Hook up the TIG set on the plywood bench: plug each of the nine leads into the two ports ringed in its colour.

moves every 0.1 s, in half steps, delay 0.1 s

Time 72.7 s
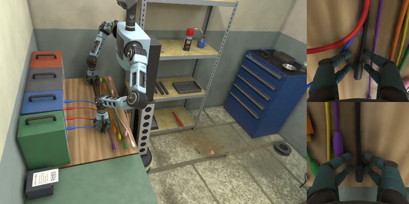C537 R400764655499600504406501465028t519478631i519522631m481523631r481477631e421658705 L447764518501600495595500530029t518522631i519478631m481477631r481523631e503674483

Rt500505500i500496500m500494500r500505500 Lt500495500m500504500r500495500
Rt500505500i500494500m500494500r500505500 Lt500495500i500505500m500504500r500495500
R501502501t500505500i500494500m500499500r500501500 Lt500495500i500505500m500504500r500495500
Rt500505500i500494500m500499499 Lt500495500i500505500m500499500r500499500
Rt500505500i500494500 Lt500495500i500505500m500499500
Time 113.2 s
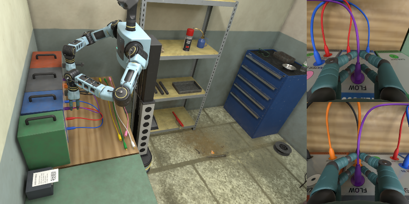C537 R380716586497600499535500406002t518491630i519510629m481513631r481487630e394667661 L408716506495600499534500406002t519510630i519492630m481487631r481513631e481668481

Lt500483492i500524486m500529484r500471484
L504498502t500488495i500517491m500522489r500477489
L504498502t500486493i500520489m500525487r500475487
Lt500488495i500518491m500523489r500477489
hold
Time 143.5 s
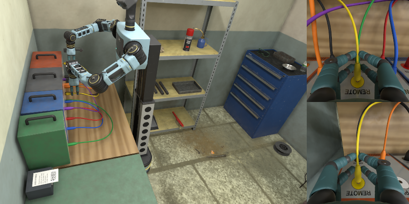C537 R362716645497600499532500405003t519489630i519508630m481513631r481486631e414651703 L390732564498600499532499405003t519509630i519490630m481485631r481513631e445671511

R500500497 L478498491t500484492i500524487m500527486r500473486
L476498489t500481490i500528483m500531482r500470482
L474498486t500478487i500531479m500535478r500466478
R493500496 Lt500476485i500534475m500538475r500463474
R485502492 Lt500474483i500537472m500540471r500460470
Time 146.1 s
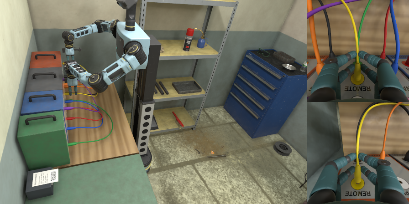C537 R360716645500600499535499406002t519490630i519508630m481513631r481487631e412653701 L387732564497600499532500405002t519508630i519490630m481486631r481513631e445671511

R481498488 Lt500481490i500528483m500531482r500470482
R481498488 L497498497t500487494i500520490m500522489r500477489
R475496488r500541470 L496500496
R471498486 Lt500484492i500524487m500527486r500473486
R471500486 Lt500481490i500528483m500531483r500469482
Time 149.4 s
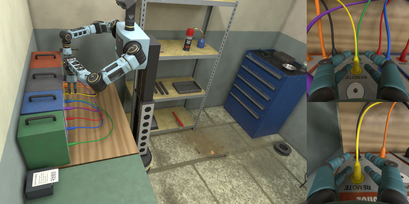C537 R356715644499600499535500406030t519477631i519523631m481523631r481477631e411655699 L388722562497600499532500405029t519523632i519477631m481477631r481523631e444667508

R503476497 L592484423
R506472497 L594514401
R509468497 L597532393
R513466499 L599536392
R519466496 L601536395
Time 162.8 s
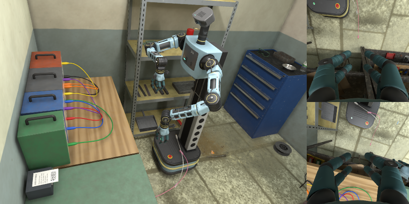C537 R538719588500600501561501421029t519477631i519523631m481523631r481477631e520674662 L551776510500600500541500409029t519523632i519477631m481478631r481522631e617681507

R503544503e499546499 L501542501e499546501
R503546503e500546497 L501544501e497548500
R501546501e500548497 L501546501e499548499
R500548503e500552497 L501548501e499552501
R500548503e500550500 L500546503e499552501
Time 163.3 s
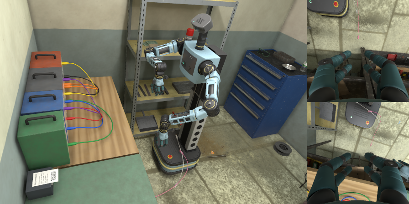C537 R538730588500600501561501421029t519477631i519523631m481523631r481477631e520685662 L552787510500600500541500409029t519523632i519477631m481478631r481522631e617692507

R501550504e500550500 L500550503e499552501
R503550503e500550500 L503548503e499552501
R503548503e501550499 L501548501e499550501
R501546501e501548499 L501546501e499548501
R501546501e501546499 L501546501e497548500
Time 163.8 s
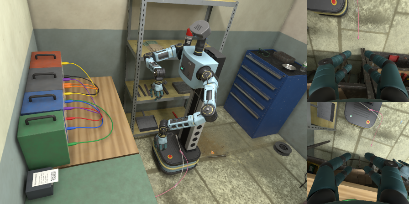C537 R538741588500600501561500421029t519477631i519523631m481523631r481477631e520696662 L551798510500600500541500409029t519523632i519477631m481478631r481522631e617703507

R500546503e499546499 L501546504e497548500
R500546503e499548499 L500546503e499550499
R500550503e500552500 L500548503e500554500
R503554503e501554499 L501552501e499554501
R503552503e501552499 L501550501e499552501
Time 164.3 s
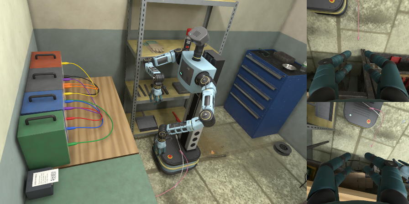C537 R537752588500600501561500421029t519477631i519523631m481523631r481477631e520707662 L551809510500600500541500409029t519523632i519477631m481478631r481522631e617714507

R503548503e501550499 L501548501e499550501
R501544501e501548499 L501544501e500548500
R501544501e499546499 L501544501e500548500
R500550503e500550500 L501548501e497552500
R500552503e500552500 L501550501e497554500
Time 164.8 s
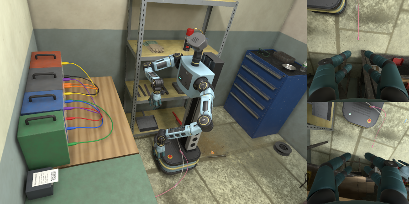C537 R538763588500600501561500421029t519477631i519523631m481523631r481477631e520718662 L552820510500600500541500409029t519523632i519477631m481478631r481522631e617725507

R500552503e500552500 L500550503e499554501
R501548501e501550499 L500548503e499552501
R503546503e501548499 L501546501e499548501
R503546503e501546499 L501544501e497546500
R501546501e500546500 L501546501e497548500
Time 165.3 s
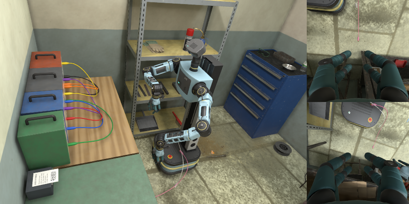C537 R538774588500600501561500421029t519477631i519523631m481523631r481477631e520730662 L551831510500600500541500409029t519523632i519477631m481478631r481522631e617737507

R500546503e499548499 L501546501e500550500
R501548501e500552500 L501548501e500552500
R501550501e500552500 L501548501e500552500
R501550501e501552499 L501548501e499552501
R500546503e500548500 L501544501e499548501
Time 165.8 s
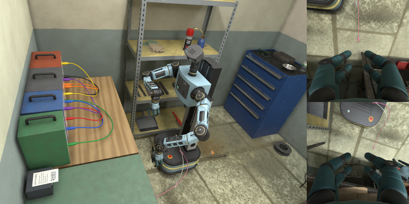C537 R538785588500600501561500421029t519477631i519523631m481523631r481477631e520741662 L552842510500600500541500409029t519523632i519477631m481478631r481522631e617748507

R500538503e499544499 L500538503e499544499
R500532503e499538499 L500532503e500540497
R503524503e499530499 L501524501e501530499
R503516503e500518497 L500514500e500520500
hold
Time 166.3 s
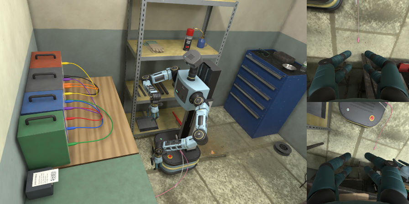C537 R537794588500600501561500421029t519477631i519523631m481523631r481477631e520750662 L552851510500600500541500409029t519523632i519477631m481478631r481522631e617757507

hold
hold
hold
R501504501 L501504501
R501510501e501510499 L501510501e499512501
R501518501e501520499 L501516501e499520501
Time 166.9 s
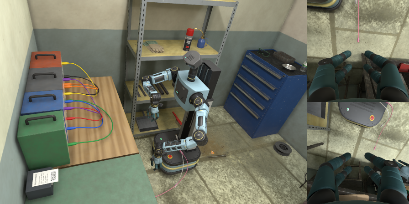C537 R538795588500600501561501421029t519477631i519523631m481523631r481477631e519751662 L552852510500600500541500409029t519523632i519477631m481478631r481522631e617758507

R501524501e501528499 L500524503e500528500
R500532503e500534500 L501532501e499534499
R500540503e500542500 L501540501e499542499
R500548503e500548500 L501546501e500548500
R501554501e501552499 L499552501e497554503
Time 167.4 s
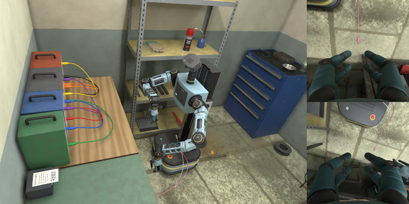C537 R538802589500600501561500421029t519477631i519523631m481523631r481477631e520758662 L552859510500600500541500409029t519523632i519477631m481478631r481522631e617764507

R501560501e503554500 L499560501e496556504
R501556501e501552499 L501554501e497554503
R501552501e500550500 L501552501e499552501
R501548501e500550500 L501548501e500550500
R501550501e500552500 L501550501e497552500
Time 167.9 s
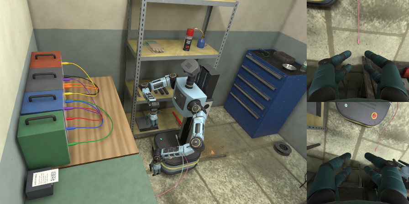C537 R538815588500600501561501421029t519477631i519523631m481523631r481477631e520769662 L551872510500600500541500409029t519523632i519477631m481478631r481522631e617776507

R501552501e500552500 L501550501e499552501
R501548501e500550500 L501548501e499550501
R500546503e500548500 L500544500e500548500
R500546503e500550500 L500546500e500550500
R500550503e500552500 L501550501e499552501
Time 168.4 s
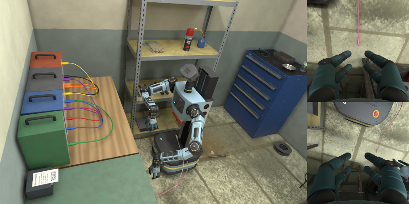C537 R538826588500600501561500421029t519477631i519523631m481523631r481477631e520780662 L552883510500600500541500409029t519523632i519477631m481478631r481522631e617787507

R501550501e501550499 L501550501e499552501
R501548501e501548499 L501548501e499550501
R501546501e500546500 L499544501e499548501
R501542501e499544499 L500542503e499546499
R501546501e499548499 L501546501e499550499
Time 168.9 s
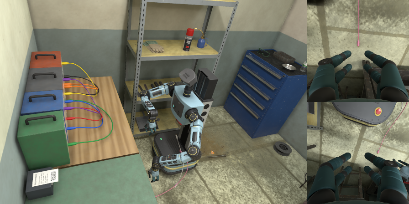C537 R538837589500600501561500421029t519477631i519523631m481523631r481477631e520792662 L551894510500600500541500409029t519523632i519477631m481478631r481522631e617798507

R501552501e500554500 L501550501e500554500
R501556501e501556499 L500554500e499556501
R500552500e500554500 L500552500e499554501
R499552501e500552500 L500552500e499554501
R500550503e500552500 L500548500e500552500
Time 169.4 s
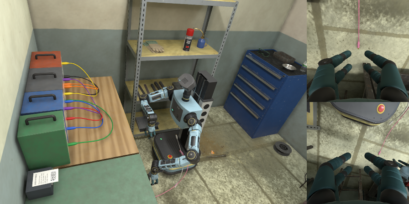C537 R538849588500600501561500421029t519477631i519523631m481523631r481477631e520803662 L552906510500600500541500409029t519523632i519477631m481478631r481522631e617810507

R501552501e500552500 L501550501e499552501
R501550501e501550499 L501548501e499550501
R501544501e501546499 L501544501e500546500
R501544501e500546500 L500544500e499546501
R501544501e500546500 L501544501e499546501
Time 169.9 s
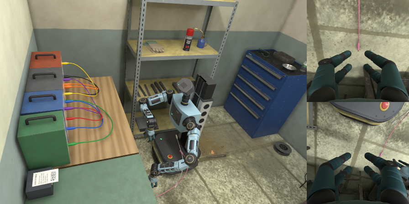C537 R538860589500600501561500421029t519477631i519523631m481523631r481477631e520814662 L552917510500600500541500409029t519523632i519477631m481478631r481522631e617821507

R500544500e500546500 L501544501e499546501
R500542500e500544500 L500542503e500544500
R501544501e500544500 L500542500e499546499
R500544503e500546500 L500544500e500548500
R500546503e500548500 L500544500e500548500
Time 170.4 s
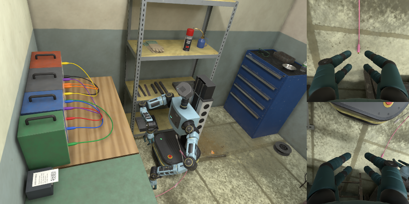C537 R538870588500600501561500421029t519477631i519523631m481523631r481477631e520824662 L552927510500600500541500409029t519523632i519477631m481478631r481522631e617831507

R501546501e500548500 L500546500e500548500
R501548501e500550500 L500546500e500548500
R500548500e500550500 L500546500e500550500
R500548500e500550500 L500548500e500550500
R500548500e500550500 L501548501e500552500
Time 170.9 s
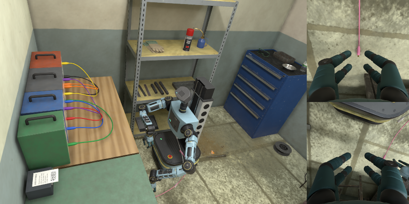C537 R538881589500600501561500421029t519477631i519523631m481523631r481477631e520835662 L552938510500600500541500409029t519523632i519477631m481478631r481522631e617842507

R501546501e500550500 L501546501e500550500
R501542501e500548500 L500540500e501546499
R501534501e499542499 L500534500e501542499
R501526501e499532499 L500526500e501532499
R500518500e500522500 L500518500e500522500
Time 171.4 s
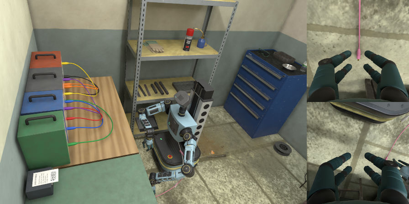C537 R538891589500600501561500421029t519477631i519523631m481523631r481477631e520846661 L552948510500600500541500409029t519523632i519477631m481478631r481522631e617853507

R500510500
hold
hold
L500510500
L500526500499502501500
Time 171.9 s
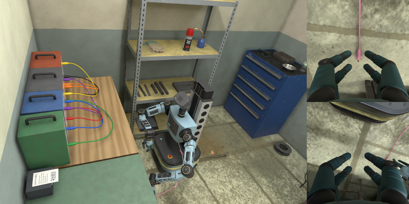C537 R538892588500600501561500421029t519477631i519523631m481523631r481477631e520849661 L552949510500600500541500409029t519523632i519477631m481478631r481522631e617855507

L500552497
L499574496499504501500
L497592494499504501500
L497596494499506501500
L499584496
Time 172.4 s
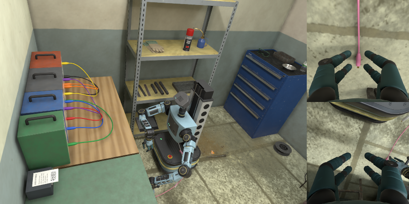C537 R538892588500600501561500421029t519477631i519523631m481523631r481477631e520849661 L551964509500600500539500408029t519523632i519477631m481478631r481522631e613862510

L500564497
L501544499
L500530500
L500516500
hold
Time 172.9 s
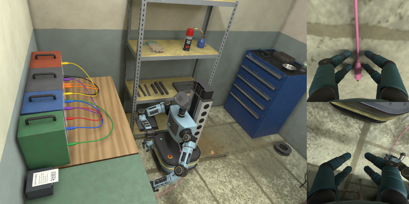C537 R538892588500600501561500421029t519477631i519523631m481523631r481477631e520849661 L551976509500600500537500407029t519523631i519477631m481478631r481522631e608870517

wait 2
Lt500494500i500505500m500504500r500494500
hold
Li500506500m500504501r500494500
Lt500493499i500506499m500504500r500494499
Lt500493499i500506500m500505500r500494500
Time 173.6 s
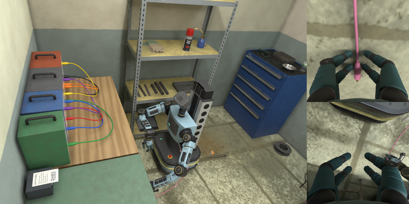C537 R538892588500600501561500421029t519477631i519523631m481523631r481477631e520849661 L551976508500600499537499407024t519521632i519481631m481481631r481517631e607870517

Li500506500m500506500r500494500
Lt500493499i500505500m500501500r500500499
Lt500493499i500504500r500500499
Lt500495500i500503500
Lt500491496i500516493m500517493r500481493
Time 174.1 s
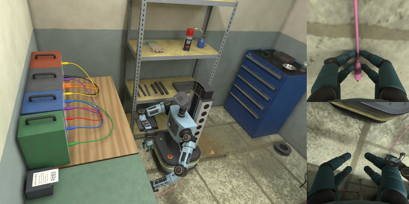C537 R538892588500600501561500421029t519477631i519523631m481523631r481477631e520849661 L551976509500600499537500407009t519513631i519488631m481484631r481516631e607870517

Lt499482490i500530482m500533482r500465481
Lt499478486i500535475m500539475r500460474
L501498501t500476485i500536472m500540471r500458470
L503488503i500537472m500540471r500457470
L504474504t500476485i500537471r500457469
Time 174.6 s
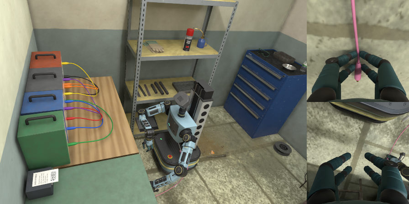C537 R538892588500600501561500421029t519477631i519523631m481523631r481477631e520849661 L551976509499600499537500407001t519509629i519492630m481488630r481514631e608870517

L506454503t500480489i500531479m500534478r500463477
L506450503t500486493i500524486m500527485r500470484
L504456502t500487494i500522488m500525487r500472486
L503472500t500484492i500526484m500529484r500468482
L501484501t500485492i500525485m500528484r500469483
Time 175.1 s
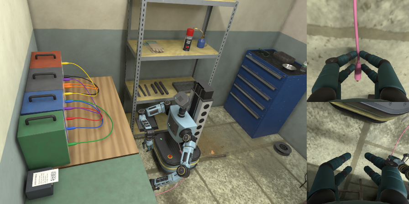C537 R538892588500600501561500421029t519477631i519523631m481523631r481477631e520849661 L552969509499600499537500407002t519510629i519492630m481487631r481514631e612865513

Lt500490495i500518491m500521490r500476489
hold
L500498500
hold
hold
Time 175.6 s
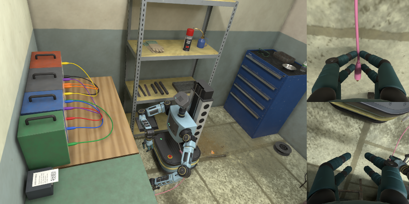C537 R538892588500600501561500421029t519477631i519523631m481523631r481477631e520849661 L552967509499600500537500407002t519510629i519492630m481487631r481514631e613864512

hold
L497498500
hold
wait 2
L506486500
L513470499
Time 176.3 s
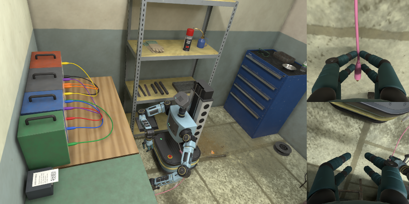C537 R538892588500600501561500421029t519477631i519523631m481523631r481477631e520849661 L552967509499600500537500407002t519510629i519492630m481487631r481514631e612864512

L523442498
L533416497
L544392497t500487494i500522488m500526487r500471486
L557382499500498500500t500484492i500526484m500529483r500468482
L576386506500496500500t500481490i500529481m500533480r500464478
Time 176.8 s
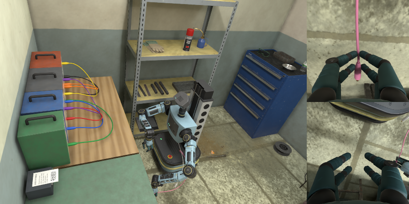C537 R538892588500600501561500421029t519477631i519523631m481523631r481477631e520849661 L559950509499600499537500407002t519510629i519492630m481487631r481514632e621855506

L594402513501492499500t500479488i500533477m500536476r500461474
L611428522501488499500t500476486i500535473m500539472r500458470
L625452529501486499500t500475485i500537471m500541470r500457468
L636476535503484497500
L639492538503482497500e571420524
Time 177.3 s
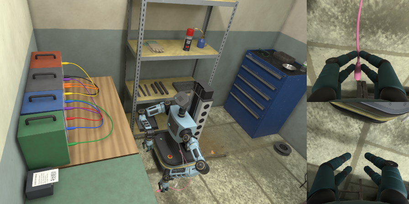C537 R538892588500600501561500421029t519477631i519523631m481523631r481477631e520849661 L581933512498600498544499410001t519510629i519492630m481487631r481513631e641834504

L639500540503480497500e558424528
L636502540501480499500e550428530
L627502537501482499500e539436530
L613500534501484499500e532446528
L587500526501488499500t500477486i500534474m500538473r500460471e520464522
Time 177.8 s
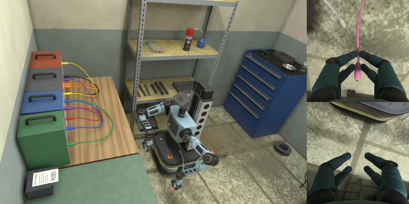C537 R538892588500600501561500421029t519477631i519523631m481523631r481477631e520849661 L611933521499600499557500418001t519510629i519492630m481487631r481513631e654817510

L557500518501492499500t500482491i500527483m500531482r500466480e514478515
L531500510t500488494i500520489m500523488r500474487
Lt500490496i500518491m500521490r500476489
hold
Lr500476488
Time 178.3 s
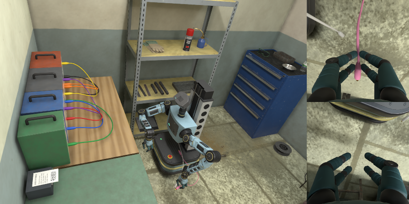C537 R538892588500600501561500421029t519477631i519523631m481523631r481477631e520849661 L621933524499600500561500420002t519510630i519492630m481487631r481514632e658812513

hold
hold
hold
hold
hold
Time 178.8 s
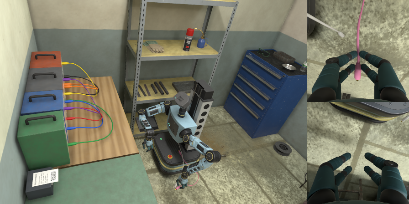C537 R538892588500600501561500421029t519477631i519523631m481523631r481477631e520849661 L621933524499600500561500420002t519510630i519492630m481487631r481514632e658812513

L500498500
R500494503 L500492500
R500486503e500486500 L500486500e499488499
R501478501e500476500 L500478500e499480499
R500472500e500468500 L501472501e497474497
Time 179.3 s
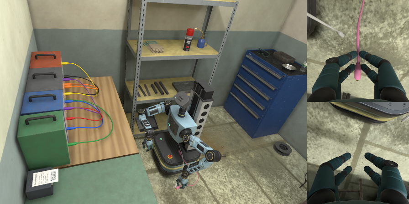C537 R538891589500600501561500421029t519477631i519523631m481523631r481477631e520848661 L621932523500600500561500420002t519510630i519492630m481487631r481514632e658811513

R500466500e500464500 L501464501e499466499
R500456500e500458500 L501456501e499458499
R501448501e500452500 L500448500e500452500
R501442501e499446499 L500442500e501446501
R501436501e499444499 L500436500e501440504
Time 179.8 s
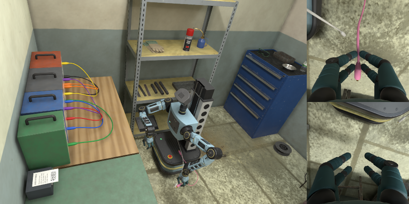C537 R538882589500600501561500421029t519477631i519523631m481523631r481477631e520840661 L621923524500600500561500420002t519510630i519492630m481487631r481514632e658802513

R500438500e499444499 L500438500e501442504
R500446500e499448499 L500444503e500448500
R500448500e500448500 L500446500e500450500
R501448501e500448500 L500448500e499450499
R500448503e500450500 L500448500e499450499
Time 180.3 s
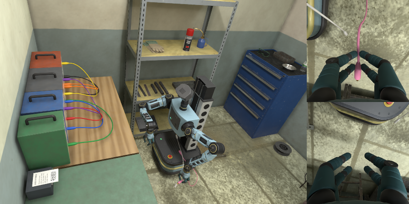C537 R538869588500600501561500421029t519477631i519523631m481523631r481477631e519827661 L621909524500600500561500420002t519510630i519492630m481487631r481514632e658789514

R500448503e500450500 L501448501e499450499
R501446501e500448500 L501446501e500448500
R501446501e500446497 L501444501e500448500
R500444500e500446497 L500444500e500446500
R500448500e500448500 L500446500e499450499
